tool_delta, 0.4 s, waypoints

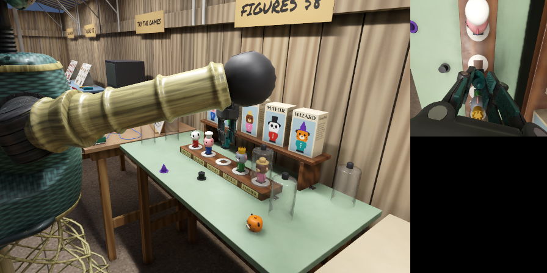R 95 358 1057, 0 100 0, 94 0 33, 26. Base. Camera 505, 1 32 95, 100 -2 0

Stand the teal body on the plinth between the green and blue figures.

R507496550500500502490 B500500500
